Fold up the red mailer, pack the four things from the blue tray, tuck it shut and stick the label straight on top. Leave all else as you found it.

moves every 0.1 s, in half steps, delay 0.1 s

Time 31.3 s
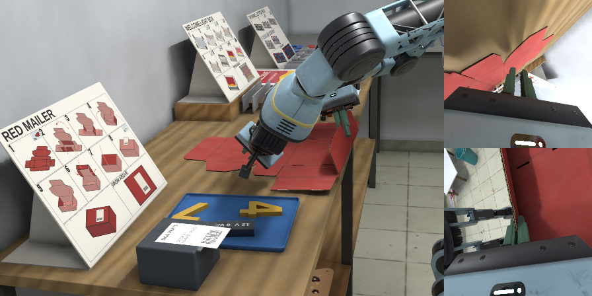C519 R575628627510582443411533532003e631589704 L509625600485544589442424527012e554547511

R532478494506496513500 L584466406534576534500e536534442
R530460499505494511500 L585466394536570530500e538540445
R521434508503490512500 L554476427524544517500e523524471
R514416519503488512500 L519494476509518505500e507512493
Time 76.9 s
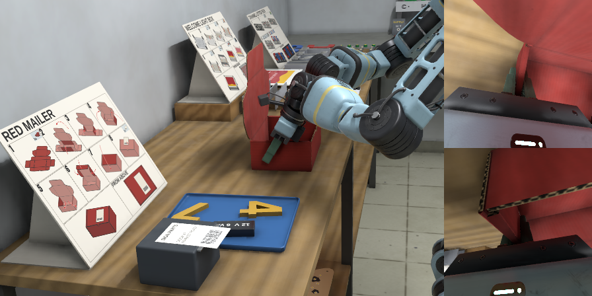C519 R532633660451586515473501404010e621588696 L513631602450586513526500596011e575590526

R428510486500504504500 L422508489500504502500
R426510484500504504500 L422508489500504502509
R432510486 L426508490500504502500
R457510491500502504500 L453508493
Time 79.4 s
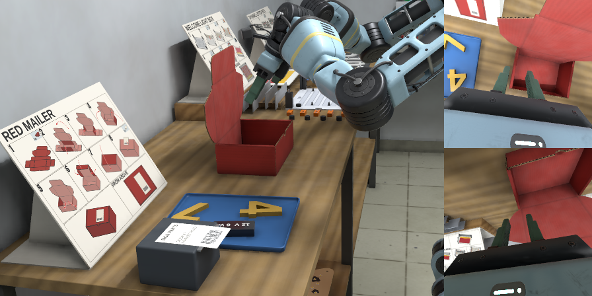C519 R530591652450585516470501405034e607575693 L509589595451586516530500596034e563574522

hold
hold
L500504502
hold
hold
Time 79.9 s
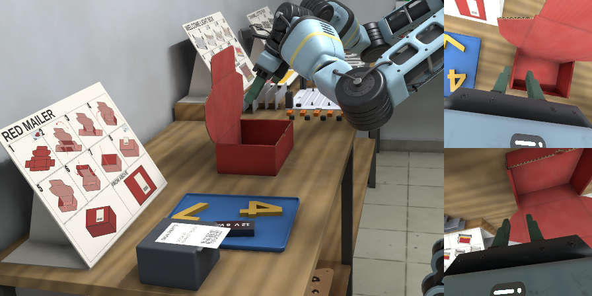C519 R530591652450585516470501405034e607575693 L509589596451586516530500596034e563574522

hold
B500502500
B500508501
R500502500 B500517501
L499502494 B500524502
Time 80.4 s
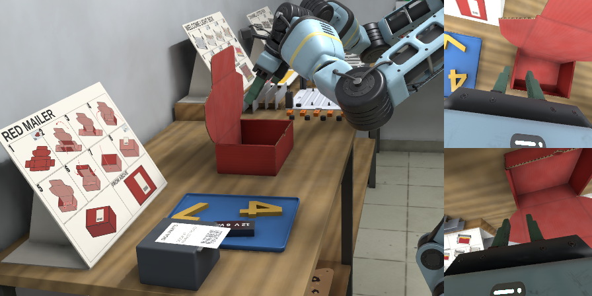C519 R529591649450585516470501404034e606575690 L508589593451586515529500596034e562574519

B500528502
B500529502
B499525502
B499518502
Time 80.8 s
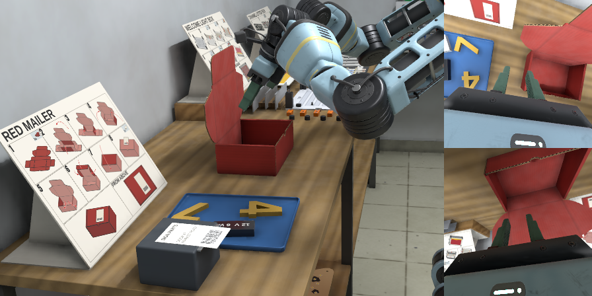C519 R525591636450585516471501404034e602575678 L505589579451586515529499596034e559574506

B500508501
hold
hold
hold
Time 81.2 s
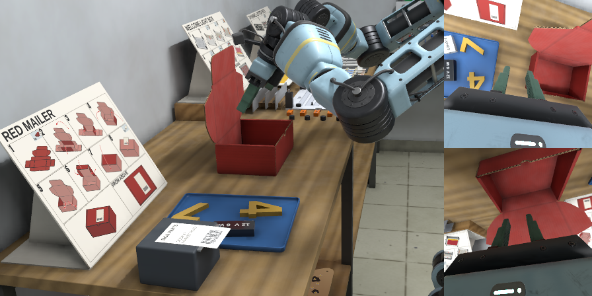C519 R524591634450585516471501404034e601575676 L504589578451586515529500596034e558574504

hold
hold
hold
hold
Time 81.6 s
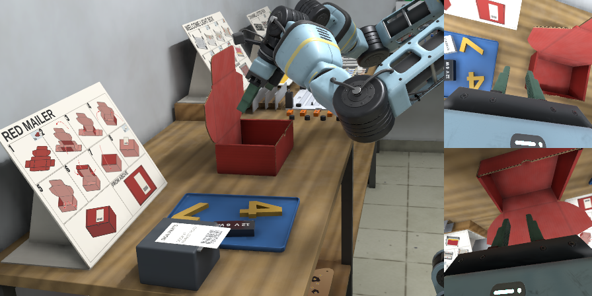C519 R524591634450585516471501404034e601575676 L504589578451586515529500596034e558574504

R500504500 L500504500
R502522500500500498500e493508511 L502522500500500498500e491506491
R502544500500500496500e484524522 L502546500500500496500e480518484
R502560500e479540525 L502560498e474534483
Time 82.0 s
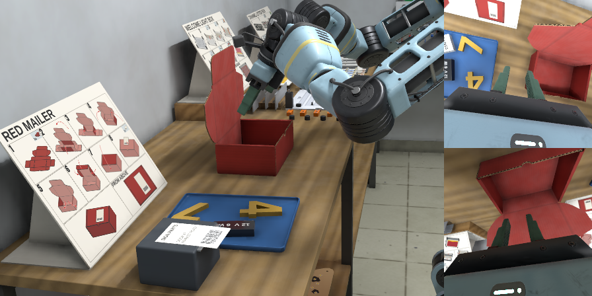C519 R525597634451586516471501404034e600577678 L505595577452587515528499596034e557576503

R500554500e479542525 L500554500e474538485
R500546500e480540520 L500546500e477536489
R500540500e482540516 L500538500e479536492
R500532500e481538512 L498530500e479536496
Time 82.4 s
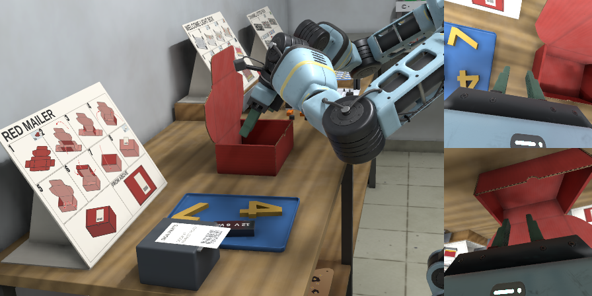C519 R525608634451586516471501404034e596587683 L505606577452587515529499596034e552585500

R500532500e481534514 L498532500e481534496
R498526500500500502500e481528514 L498528500500500502500e481528494
R498514502e481520514 Le479522496
R498502502500500502500e487502510 L500500500500500502500
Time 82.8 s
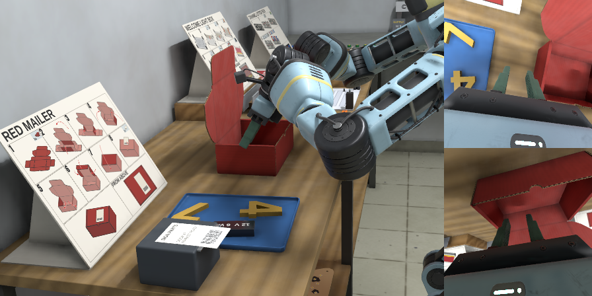C519 R524613634450585516471501404034e592593685 L504611577451586515529499596034e548591499

Re494494505 L498496500
hold
hold
hold
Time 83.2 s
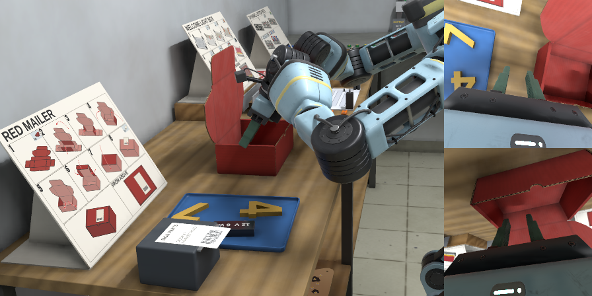C519 R524612634450585516471501404034e591592686 L504611577451586515528499596034e547591499

R503484526483522490500 L472508467503476488500
R508464551463544478500e503474528 L442514434505452475500
R507456564457554475500e503448548 L429516421507442471500
R507456564457554475500e506438556 L429516423509442471500
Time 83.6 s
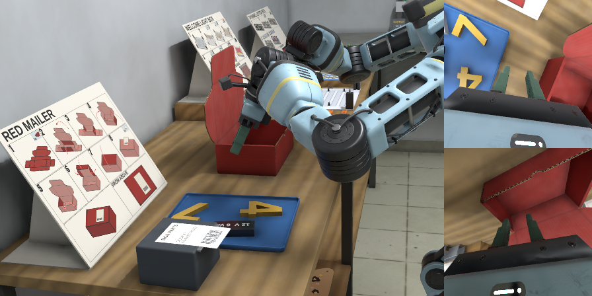C519 R525606643463593508446486417034e592587692 L494613567461592506500494600034e547590498

R507456560457554473500e512440555 L431514423509442471500
R507454560457554473500e518438554 L433514423507442471500
R505452558455554475500e524442552 L433518425507442471500
R501454558457554475500e522460538 L434526429507444471500
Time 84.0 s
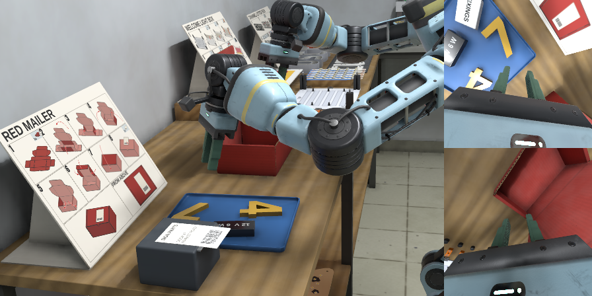C519 R527596656480597488415476452034e595574703 L480616550481598499456493590034e544587501

R490460555459550476500 L443538440505446473500
R479464549461546478500 L454552451505450475500
R467472544461548478500 L470544467504464483500
R448476542459550476500 L486520485
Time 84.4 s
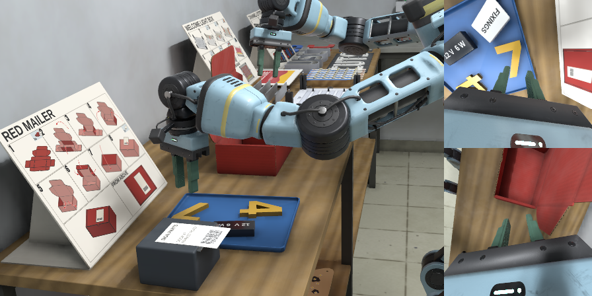C519 R523588667487593465402483494034e597571706 L470625539500600501427500569034e540582510

R436484541461548478500
R428488540466544480500
R437492531474534485500
R467496514
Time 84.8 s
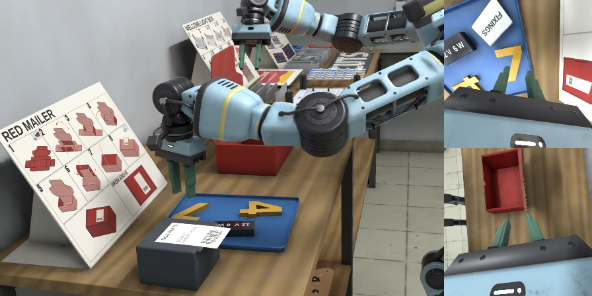C519 R510585675486583445404501527034e590566699 L469625539500600500427500568034e540582510

R490500503498504500500
R500500500
hold
L502512500
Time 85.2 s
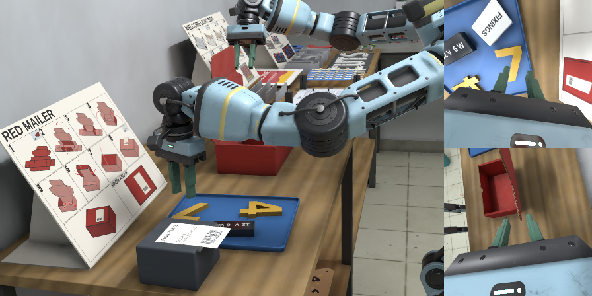C519 R509585676485582445404502529034e589566699 L469625539500600500427500568034e540582510

L510534499500496500500
L512550501
L508556501500496500500
L504546500500496500500
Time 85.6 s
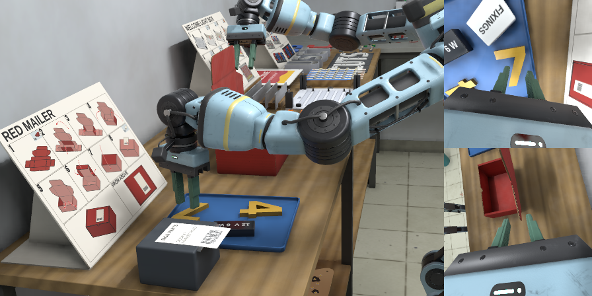C519 R509585676485582445404501529034e589566699 L471634539500600500425500566034e542587509

L500524500
hold
L500504500
L500504500500500500473
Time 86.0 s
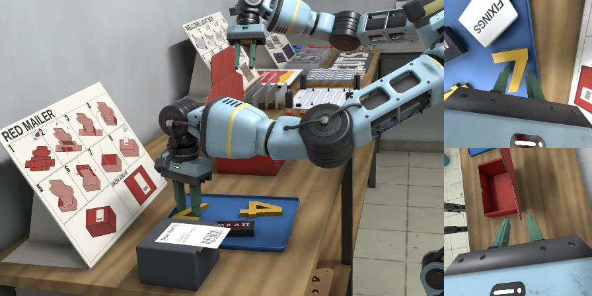C519 R509585676485582445404501529034e589566699 L471637539500600500424500565034e543588509

hold
hold
hold
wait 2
L515460526
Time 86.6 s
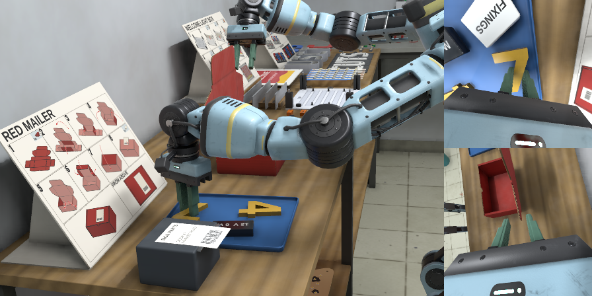C519 R509585676485582445404501529034e589566699 L471637539500600500424500565018e543588509

L532420553500496500500
L556410568500474500500
L579432574500450498500e506514503
L587450573500440498500e509524509
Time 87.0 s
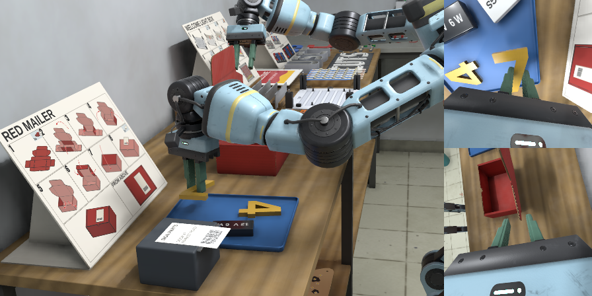C519 R509585676485582445404501529034e589566699 L480623550499600500416499555018e543589509

L586460571502440498500e503510506
L584466581502438498500e495492507
L579470594500436498500e484478522
L565480609500436496500e477470545
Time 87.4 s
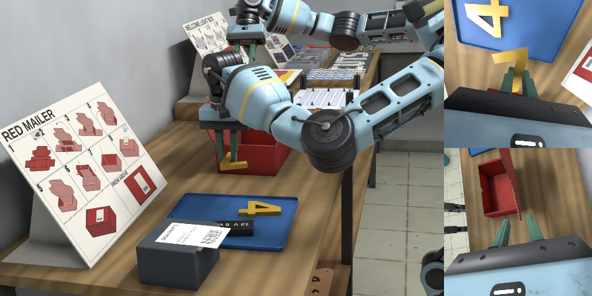C519 R508585676485582445404501529034e589566699 L498615567499600500401499513018e542589512

L546490620500436498500e473460563
L534496625500436498500e472450576
L528498626502436500500e477444581
L526498626502434500500e484444588
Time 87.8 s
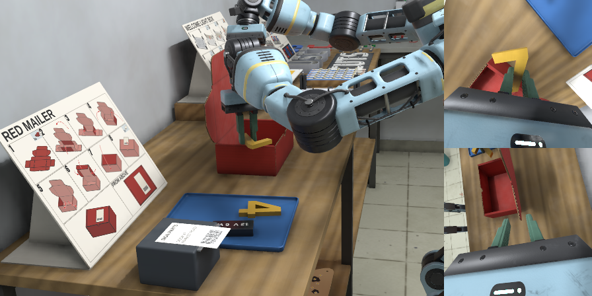C519 R508585676485582445404501529034e589566699 L508613592500600499406500466018e537579527

L526498628502436500500e498460603
L526500628500444500500e513480613
L526502626500456500500e524486620
L523524616500474500500e535494611
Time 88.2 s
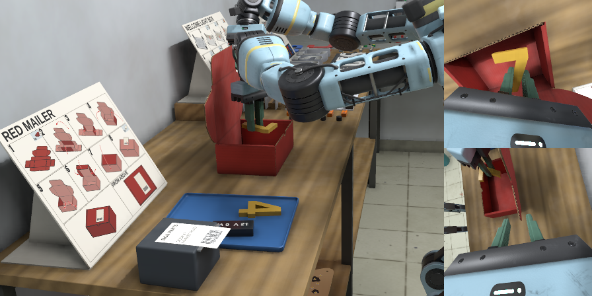C519 R508585676485582445404501529034e589566699 L514613619501600499430500429018e539573551

L521554600502490502500e539506596
L513588565
L505612528
L500596504
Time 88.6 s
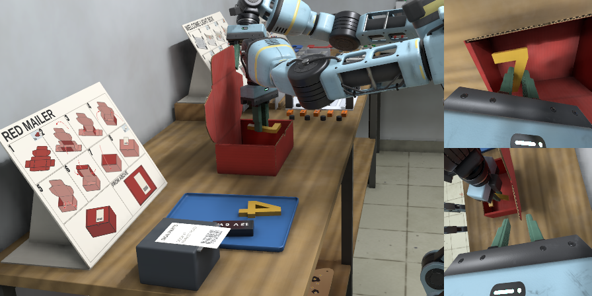C519 R509585676485582445404501529034e589566699 L517627637500600500436500423018e547577566

L500562498500500500512
L500526500
L500510500
hold
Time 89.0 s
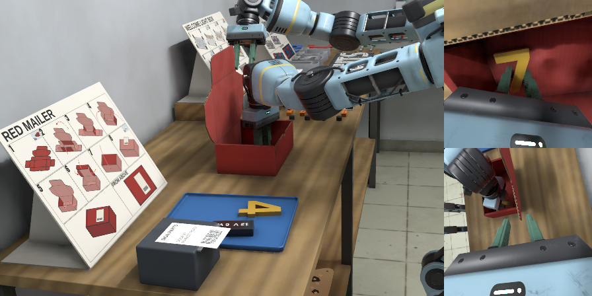C519 R509585676485582445404501529034e589566699 L518637637500600500436500423030e549581567

hold
hold
L498450496
L495396491
L490378465e463450458
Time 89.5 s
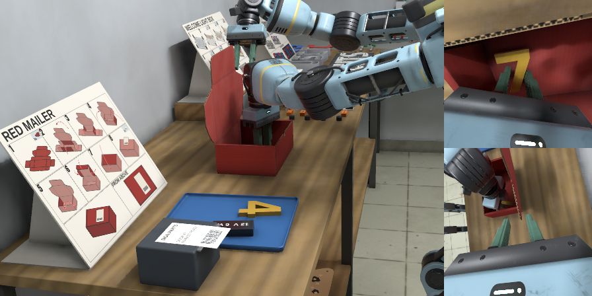C519 R508585676485582445404502529034e589566699 L517630637500600500436500423030e546577565

L488404431500500500527
L482446395500492500500
L478482374500484498500e466514377
L474502362500480498500e473504364
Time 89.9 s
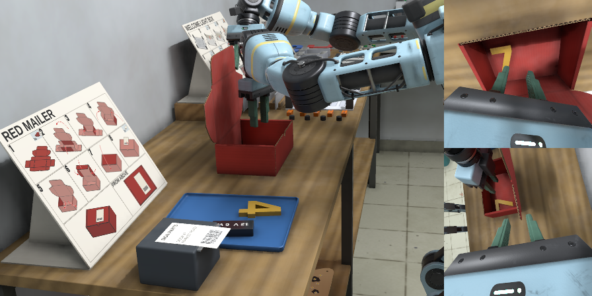C519 R509585676485582445404501529034e589566699 L514613620499600500439500421051e538574545

L476506362498480498500e485498367
L476506362498480498500
L476506362500480498500
L476506362500480500500
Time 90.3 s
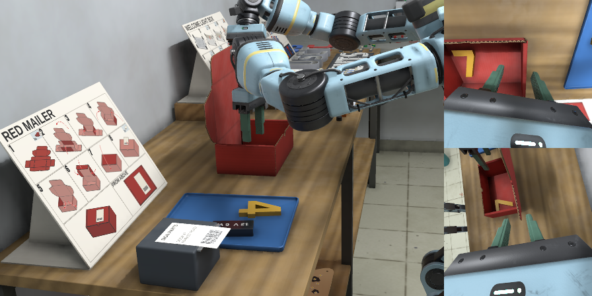C519 R509585676485582445404501529034e589566699 L509614591500600500452500412057e537575517

L476506362500480500500
L477506364498480498500e530492392
L477504366498480498500e535486399
L475504366500480500500e542488405
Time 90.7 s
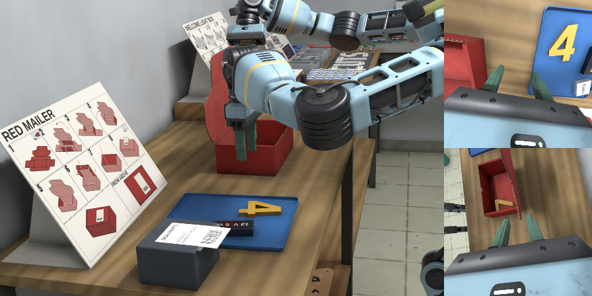C519 R509585676485582445404501529034e589566699 L504615562500600500465500406057e543575494

L475504364500480500500e544486412
L477508364498480500500e547486420
L477512368498480500500e546484430
L478538378500480498500e544492443
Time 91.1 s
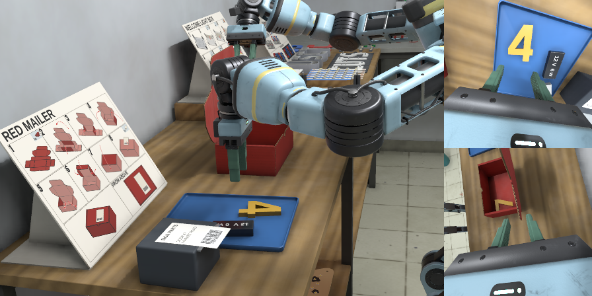C519 R509585676485582445404501529034e589566699 L498617529500600500482500402057e553572476

L482558395500480500500
L491546437
L496516478
hold
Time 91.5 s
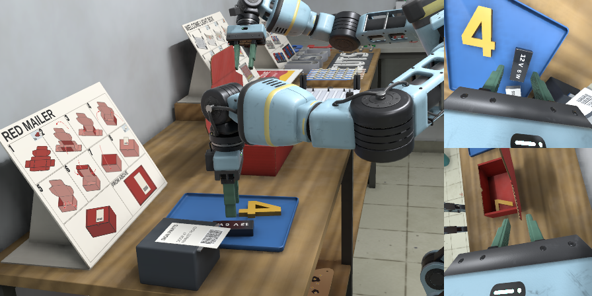C519 R508585675485582445404501529034e589566699 L495625514500600500490500400057e558572470

hold
L500500500
hold
L500500500500498500500
L500498500
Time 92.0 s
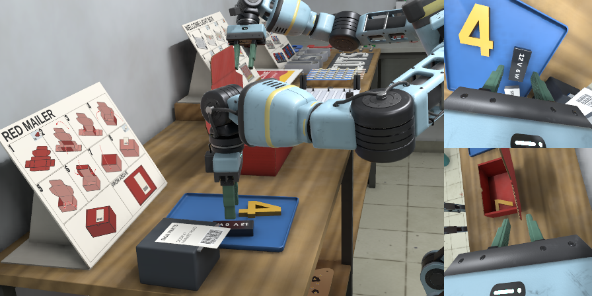C519 R508585676485582445404501529034e589566699 L495625514500600500490500400057e558572470

hold
hold
hold
L494524497
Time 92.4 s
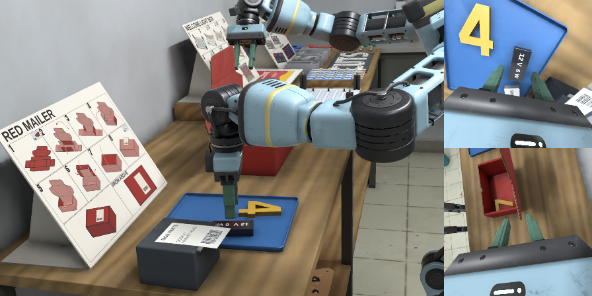C519 R508585676485582445404501529034e589566699 L495625514500600500491500400057e558572470

L487546495
L492558497
L496554498
L500534500
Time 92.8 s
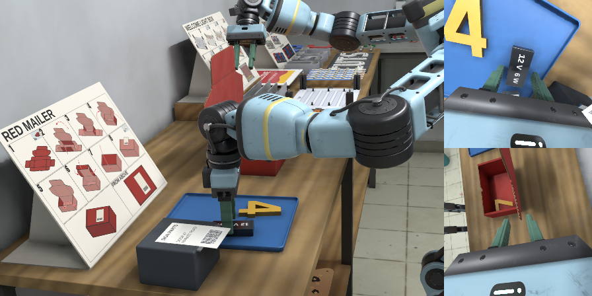C519 R508585676485582445404501529034e589566699 L493636514500600500491500400057e558576472

hold
hold
L500504500500500500465
hold
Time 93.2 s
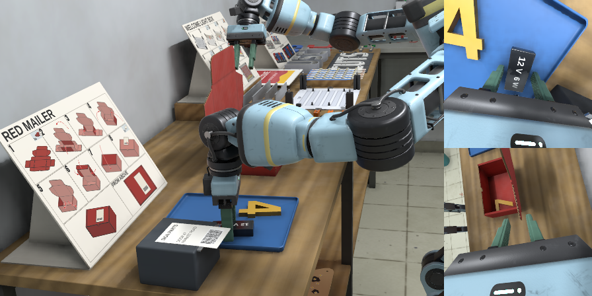C519 R509585676485582445404501529034e589566699 L493637514500600500491500400044e558576472

hold
hold
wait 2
L505462528
L511424559500502500500
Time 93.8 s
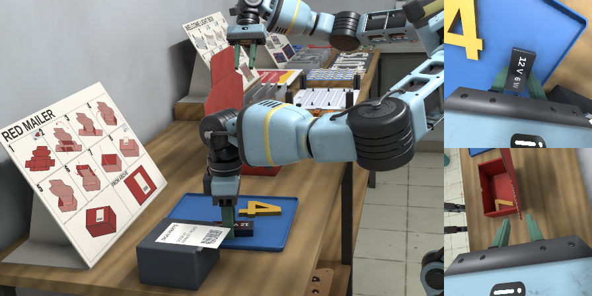C519 R509585676485582445404501529034e589566699 L494637514500600500491500400039e557576472

L514422589500504500500
L520448604500506498500e463494544
L521470614500508498500
L521480616500510500500
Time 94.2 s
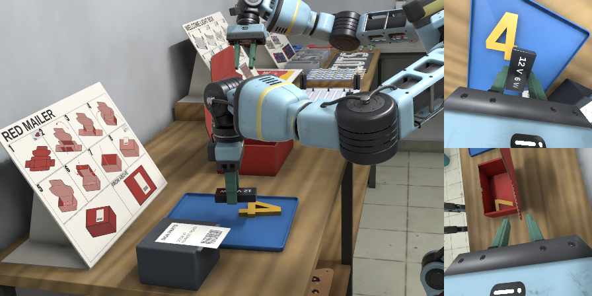C519 R509585676485582445404501529034e589565699 L497622534500600500488500401039e550574481

L523486618500510500500
L523486618502508500500
L524486620502508500500e463504581
L521486618500508500500
